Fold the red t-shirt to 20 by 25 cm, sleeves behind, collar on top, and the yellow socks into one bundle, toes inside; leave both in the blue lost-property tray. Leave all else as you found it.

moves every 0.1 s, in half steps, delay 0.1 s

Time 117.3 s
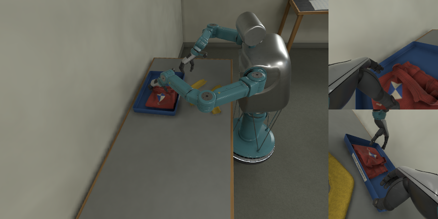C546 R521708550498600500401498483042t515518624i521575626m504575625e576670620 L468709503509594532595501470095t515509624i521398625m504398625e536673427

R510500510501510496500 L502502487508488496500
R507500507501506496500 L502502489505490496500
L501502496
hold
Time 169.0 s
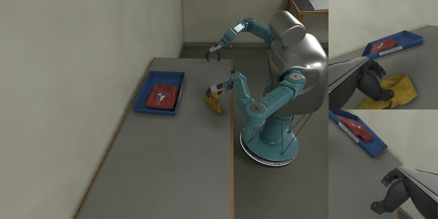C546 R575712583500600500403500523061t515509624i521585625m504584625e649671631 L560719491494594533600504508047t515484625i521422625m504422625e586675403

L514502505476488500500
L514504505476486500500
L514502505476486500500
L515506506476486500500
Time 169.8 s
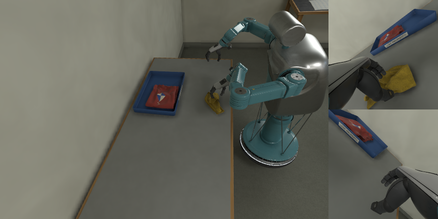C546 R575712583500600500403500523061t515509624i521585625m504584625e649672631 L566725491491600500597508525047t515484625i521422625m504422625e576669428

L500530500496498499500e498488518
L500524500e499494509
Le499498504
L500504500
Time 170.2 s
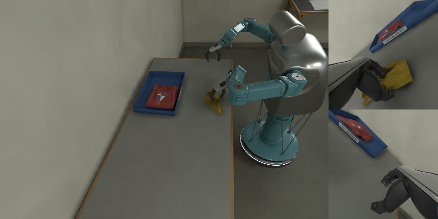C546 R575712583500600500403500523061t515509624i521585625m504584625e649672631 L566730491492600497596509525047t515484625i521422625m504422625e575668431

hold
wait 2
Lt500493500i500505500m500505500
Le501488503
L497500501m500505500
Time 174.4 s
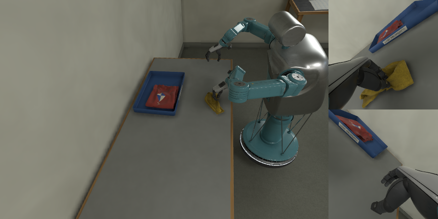C546 R575712583500600500403500523061t515509624i521585625m504584625e649672631 L565730491492600498596509525000t516460625i522447626m504452626e576664431

hold
L498500499
L498500499
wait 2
L497494501500502500500
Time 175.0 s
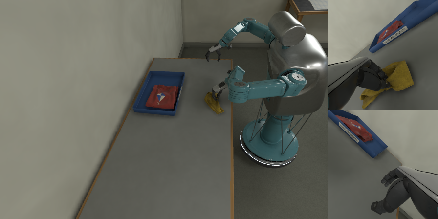C546 R575712583500600500403500523061t515509624i521585625m504584625e649672631 L564729491492600498596509525000t516460625i522447626m504452626e576664431

L494490501500506500500
L492484502500510500500
L490482500502514501500
L485488497503518499500
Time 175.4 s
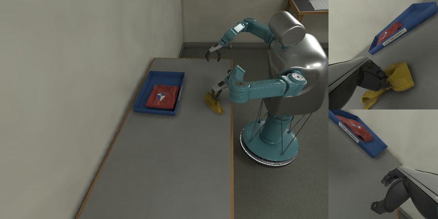C546 R575712583500600500403500523061t515509624i521585625m504584625e649672631 L563727491491600498598509520000t516460625i522447626m504452626e576662428

L481496496504522501500
L479498495506524502500
L480500494507524500500e517496454
L480502494507524500500
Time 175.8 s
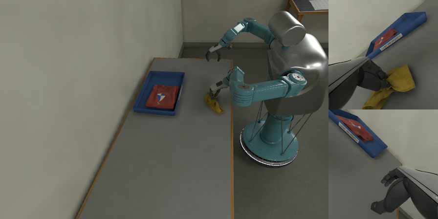C546 R575712583500600500403500523061t515509624i521585625m504584625e649672631 L559726491491600503600509505000t516460625i522447626m504452626e579662419

L482504495507524500500
L485508494507522500500
L488510497507520500500
L492510497506514499500
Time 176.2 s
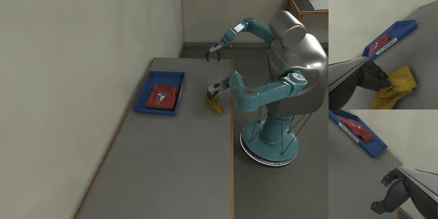C546 R575712583500600500403500523061t515509624i521585625m504584625e649672631 L555727490492599509599509488000t516460625i522447626m504452626e583664410

L494508498503510499500
L497504498503506499500
hold
L500500500
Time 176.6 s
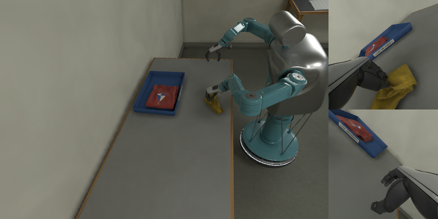C546 R575712583500600500403500523061t515509624i521585625m504584625e649672631 L554728490493599512598509482000t516460625i522447626m504452626e584665408

hold
hold
Lt503467483i497522489m501511493
L497498501t501483492i498510495m501501497
Lt500502498i499496499m500490499
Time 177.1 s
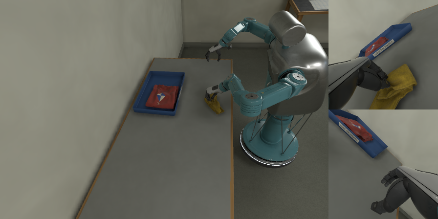C546 R575712583500600500403500523061t515509624i521585625m504584625e649672631 L554728490493599512598509482000t516460625i522447626m506451626e584665408

L496498502t499509499i499491499m499489499
Lt499511500i500490499m499486500
L497498501t499510501m499492501
Lt500504500i500497500m499497500
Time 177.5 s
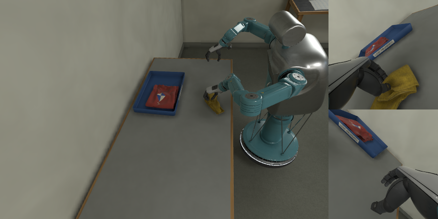C546 R575712583500600500403500523061t515509624i521585625m504584625e649672631 L554728490493599512598509482017t515469624i521437625m504437625e584665408

Lt500500501
Lt500499500i500501501m500501500
hold
Li500501500
hold
L498496499t500505500i500495500m500494500
L497486498t500511500i500489500m500489500
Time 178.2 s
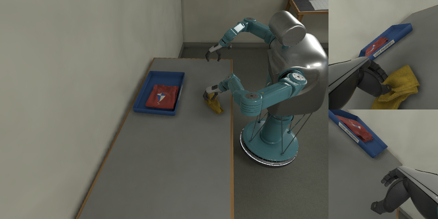C546 R575712583500600500403500523061t515509624i521585625m504584625e649672631 L554728490493599512598509482017t515469624i521437625m504437625e584665408

L496476495500504500500
L496472492500508500500
L499472484498512499500
L500472478496520499500i500499500m500499500
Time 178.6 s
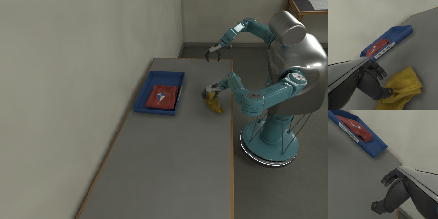C546 R575712583500600500403500523061t515509624i521585625m504584625e649672631 L553723489494599512597509478038t515480624i521427625m504427625e586662404

L505476475496526499500
L509482470497526501500e535492456
L511488469497526501500e535494459
L512494472497528501500
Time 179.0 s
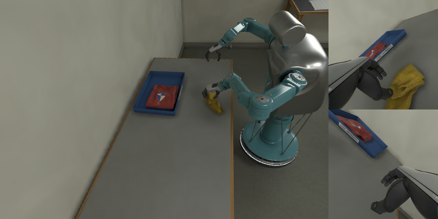C546 R575712583500600500403500523061t515509624i521585625m504584625e649672631 L554718483496599510592508461039t515480624i521426625m504426625e593661396

L511498473497528501500
L511500473497526501500
L512500475497526501500
L513500477497526501500
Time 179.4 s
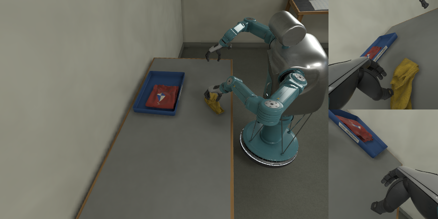C546 R575712583500600500403500523061t515509624i521585625m504584625e649672631 L557718477497600509582508444039t515480624i521426625m504426625e600662388

L513500477496526502500
L513500477496526502500
L516500477499528502500
L515500479499528502500
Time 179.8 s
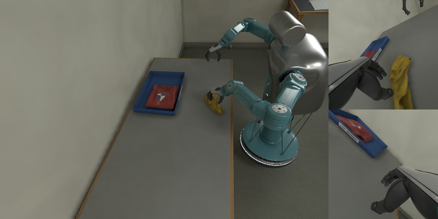C546 R575712583500600500403500523061t515509624i521585625m504584625e649672631 L560718472497600507570507429039t515480624i521426625m504426625e606664383

L514500480496526502500
L512500482496526502500
L514504483499526502500
L513508485500528500500
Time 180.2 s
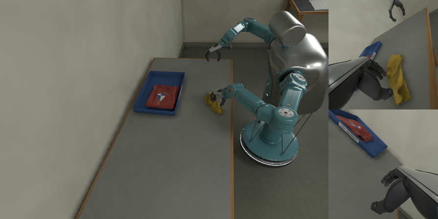C546 R575712583500600500403500523061t515509624i521585625m504584625e649672631 L562718468496600506554507416039t515480624i521426625m504426625e610666380

L512512486500526500500
L510516490498522499500
L508518491498518499500
L505514493500514500500
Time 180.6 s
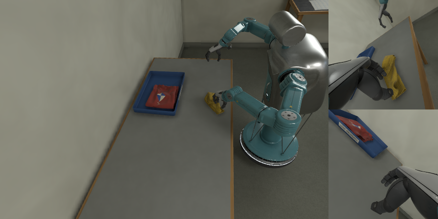C546 R575712583500600500403500523061t515509624i521585625m504584625e649672631 L565721465497600506539507408039t515480624i521426625m504426625e612668379

L502508497500508500500
L501502498500504500500
L500500500
hold
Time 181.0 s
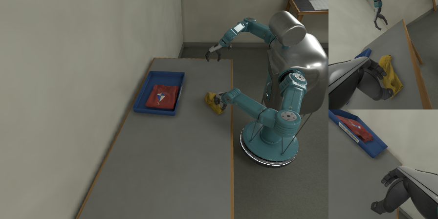C546 R575712583500600500403500523061t515509624i521585625m504584625e649672631 L565722465498600507534507406039t515480624i521426625m504426625e612668379

hold
L501508498
L499516497
L501524496
L501530496
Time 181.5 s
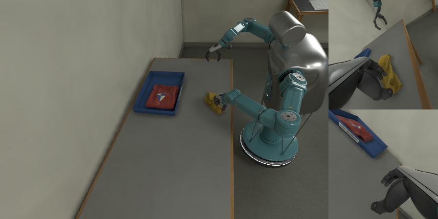C546 R575712583500600500403500523061t515509624i521585625m504584625e649672631 L565724464498600507534507406039t515480624i521426625m504426625e612669379

L501536496
L499534497e496500502
L500528500
L500518500
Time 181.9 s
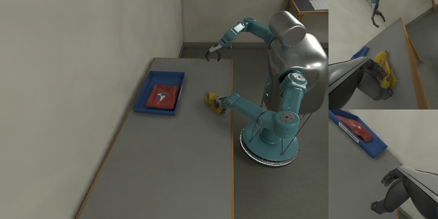C546 R575712583500600500403500523061t515509624i521585625m504584625e649671631 L565731464498600507534507406039t515480624i521426625m504426625e612670379

L500512500
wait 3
Lt500498500i500501500m500501500
Lt500495500i500504500m500505500
hold
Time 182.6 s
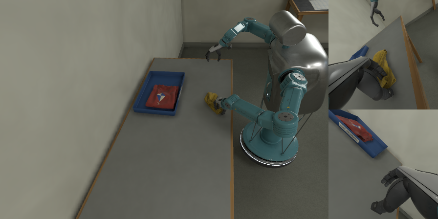C546 R575712583500600500403500523061t515509624i521585625m504584625e649671631 L565732464497600507534507406039t515480624i521427625m504427625e611670379

Li500504500m500505500
Lt500495500i500504500m500505500
Lt500495500i500504500m500505500
Lt500495500i500504500m500505500
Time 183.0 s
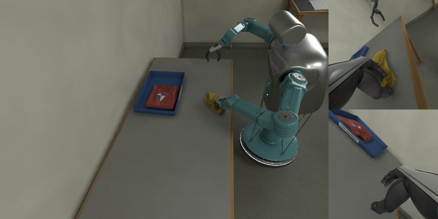C546 R575712583500600500403500523061t515509624i521585625m504584625e649671631 L565732464497600507534508406030t515476625i521431625m504432625e611670379

Lt500495500i500505500m500505500
Lt500495500m500505500
Lt500495500i500505500m500506500
Lt500495500i500505500m500506500
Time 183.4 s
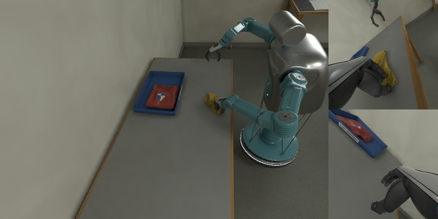C546 R575712583500600500403500523061t515509624i521585625m504584625e649671631 L565732464497600507534508406020t515471625i521435625m504437626e611670379

Lt500495500i500505500m500506500
Lt500495500i500505500m500506500
L502508497t500495500i500505500m500506500
Lt500494500i500506500m500507500
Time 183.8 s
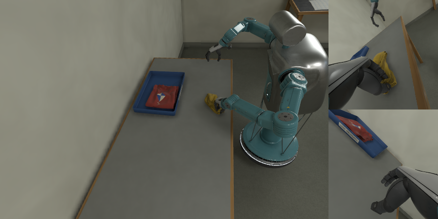C546 R575712583500600500403500523061t515509624i521585625m504584625e649671631 L565732464497600508534508406009t516466625i521440626m504443626e611670379

Lt500494500i500506500m500502499
Lt500493500i500507500
Lt500491499
Lt500491499i500502499
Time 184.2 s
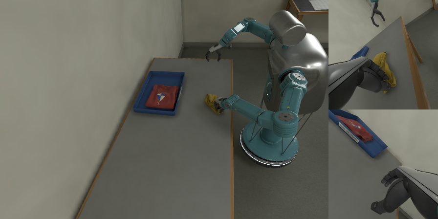C546 R575712583500600500403500523061t515509624i521585625m504584625e649671631 L565732464497600508534508406003t515462626i521444627m504445626e611670379

Lt501485495i499512496m501506498
Lt502473488i498521492m501510496
Lt504460480i497530486m501516493
hold
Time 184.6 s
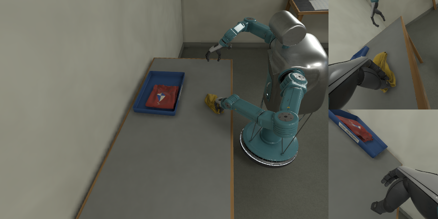C546 R575712583500600500403500523061t515509624i521585625m504584625e649671631 L565732464497600508534508406000t516460626i523446627m504447625e611670379

hold
Lm503510495
Li496528486
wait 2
L501504498497500498500
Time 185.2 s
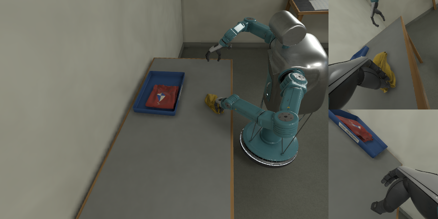C546 R575712583500600500403500523061t515509624i521585625m504584625e649671631 L565732464497600507534508406000t515460626i522446627m503449625e611670379

L500496500495500497500
L499486504494500498500
L500476507492500497500
L498468511488502497500
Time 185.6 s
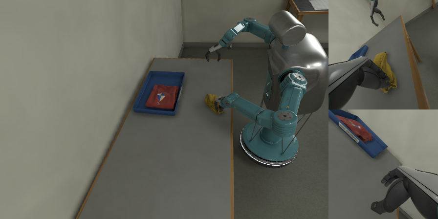C546 R575712583500600500403500523061t515509624i521585625m504584625e649671631 L565729464499600503534503406000t515459626i522446627m503449625e610668380

L494464515486504495500
L493464522482506495500
L492464526478506493500e450456545
L490470529478508493500
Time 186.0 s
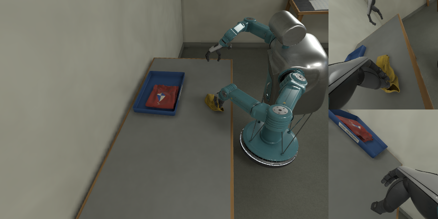C546 R575712583500600500403500523061t515509624i521585625m504584625e649671631 L564722468503599490531490405000t515459626i522446627m503449625e602662387

L489476531477510494500
L487480533477510494500
L486482534477510494500
L489486534480510494500
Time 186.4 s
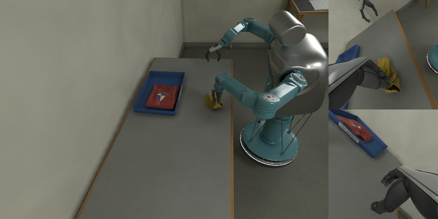C546 R575712583500600500403500523061t515509624i521585625m504584625e649671631 L562717474506596474523473406000t515459626i522446627m503450625e592654399

L491492530483508496500
L491496523487506498500t504461480
L493498517491504499500
L496498509496502499500
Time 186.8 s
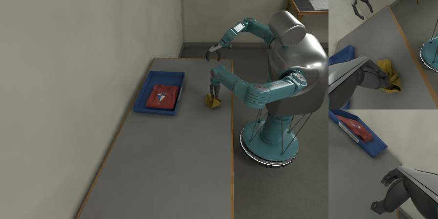C546 R575712583500600500403500523061t515509624i521585625m504584625e649671631 L560715479507593464518463409000t516459626i522446627m503450625e586651409

hold
hold
hold
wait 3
L500502507496502499500
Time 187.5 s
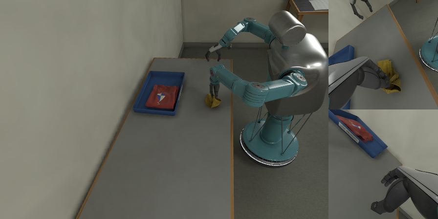C546 R575712583500600500403500523061t515509624i521585625m504584625e649672631 L560715479507593463518463409000t516459626i522446627m503450625e586651410

L498502513492504497500
L497502522489506498500
L498502528485506497500
L499504533479508498500
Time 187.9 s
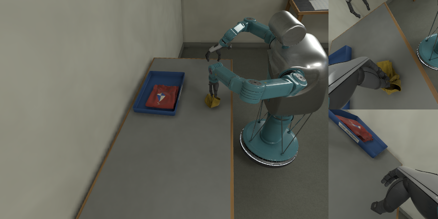C546 R575712583500600500403500523061t515509624i521585625m504584625e649672631 L559716483507589456514455412000t516459626i522446627m503450625e583650417

L498506538478510497500e480484576
L497510539478510497500
L497510537479508498500
L499512533478508500500
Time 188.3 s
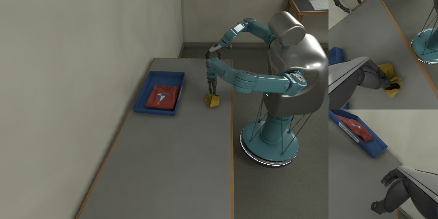C546 R575712583500600500403500523061t515509624i521585625m504584625e649672631 L559717490505581442507441419000t516459626i522446627m503450625e579648434

L497516532478506500500
L497524532481506499500
L499528530481506499500
L499526526483506500500
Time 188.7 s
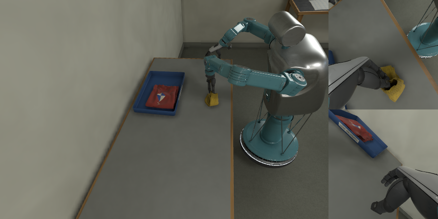C546 R575712583500600500403500523061t515509624i521585625m504584625e649672631 L558721497503571430503430429000t516459626i522446627m503450625e577650448

L500524522486504500500
L500520514488504499500
L500514510491504499500
L500506507
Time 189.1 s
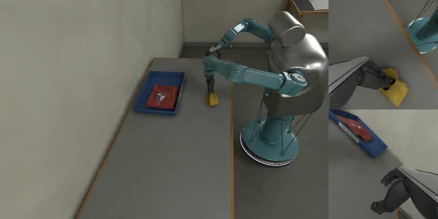C546 R575712583500600500403500523061t515509624i521585625m504584625e649672631 L558725500501565424501424435000t516459626i522447627m503450625e577654457

L501502503499500502500
hold
L500500500500500500500
hold
hold
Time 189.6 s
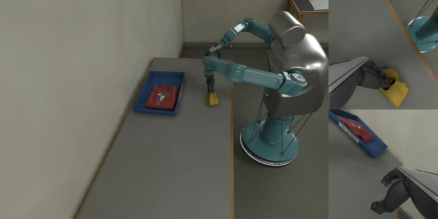C546 R575712583500600500403500523061t515509624i521585625m504584625e649672631 L558725500501564423501423436000t516459626i522447627m503450625e577654458

L501502503
L502504508497500501500
L502506511496502499500
L502506511496502499500
L502506511497502501500
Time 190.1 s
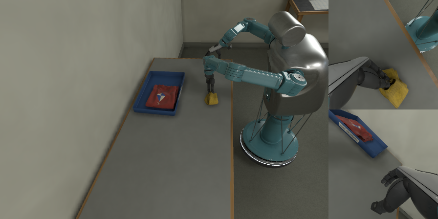C546 R575712583500600500403500523061t515509624i521585625m504584625e649672631 L558726502501563422500422437000t516459626i522447627m503450624e578655461

L502504511497502501500e505500518
Le504498512
L501502503
hold
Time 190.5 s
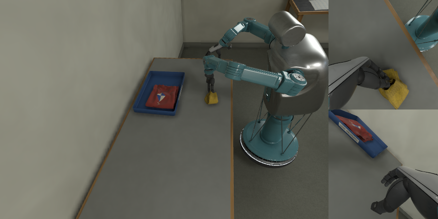C546 R575712583500600500403500523061t515509624i521585625m504584625e649672631 L559727503500561421500421439000t516459626i522447627m503450624e578655463

hold
hold
L501498503t503465482i496524488m502508495
L501496503t501483492i498508496m501499498
L499496504t500504498i499494499m501489501
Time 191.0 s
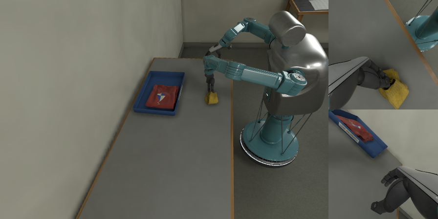C546 R575712583500600500403500523061t515509624i521585625m504584625e649672631 L559727504500562421500421438000t516459626i523446627m503450624e578655464

L499498504t499512499i499489499m501486501
L501498506t499514499i499489499m501487501
hold
L501498503t500504500i500498500m500498500
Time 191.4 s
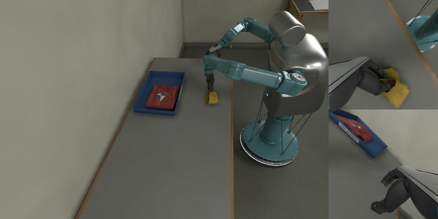C546 R575712583500600500403500523061t515509624i521585625m504584625e649672631 L559726505500562421500421438019t515470624i521436625m504436625e579655464

L501498503
Lt500499500
Lt500499500
hold
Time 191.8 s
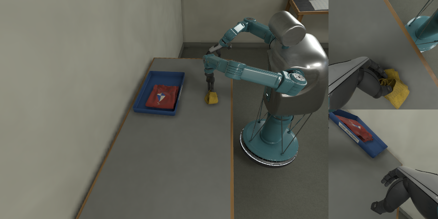C546 R575712583500600500403500523061t515509624i521585625m504584625e649672631 L559726505500562421500421438021t515472624i521435625m504435625e579655465

hold
L500500507
L501498516
L503496524
L503492531
L504484537507494500500
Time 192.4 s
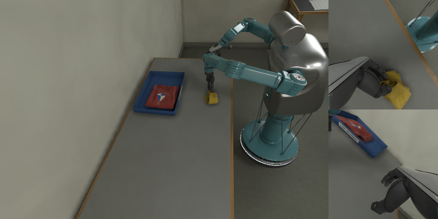C546 R575712583500600500403500523061t515509624i521585625m504584625e649672631 L559725509500561421500421439021t515471624i521435625m504435625e580656469

L507476536513490502500e500502507
L504470527516486501500
L501470516518484502500
L501470506519482504500
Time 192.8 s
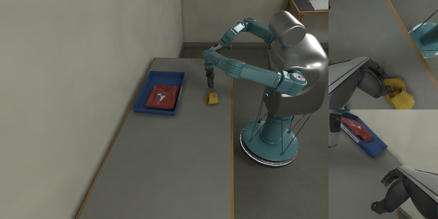C546 R575712583500600500403500523061t515509624i521585625m504584625e649672631 L560720516505568427505427432021t515471624i521435625m504435625e580655468

L501472498519482504500
L499476494519482504500
L499478494519482504500
L500480490519482504500
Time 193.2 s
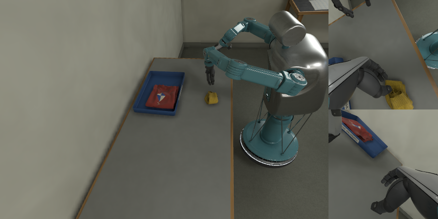C546 R575712583500600500403500523061t515509624i521585625m504584625e649672631 L561715516512578439517438423021t515471624i521435625m504435625e578651458

L501480488518482505500
L499484487517484504500
L499488487515486503500
L498492489511488502500
